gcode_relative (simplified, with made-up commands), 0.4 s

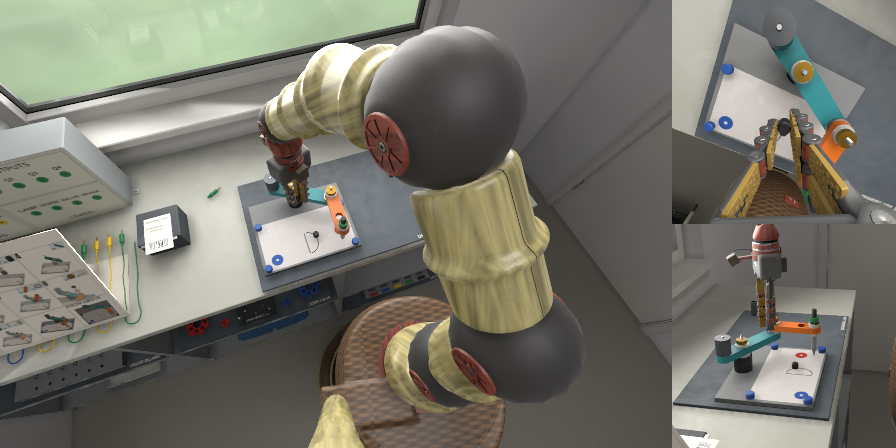R 475 246 165, 0 0 -100, 64 -77 0, 16. Camera 36 187 876, 44 -5 -90, -10 -99 0

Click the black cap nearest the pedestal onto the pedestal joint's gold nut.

G91 G1 X60.4 Y16.4 Z-4.6 A-0.1 B0.1 C0.0 S8.9
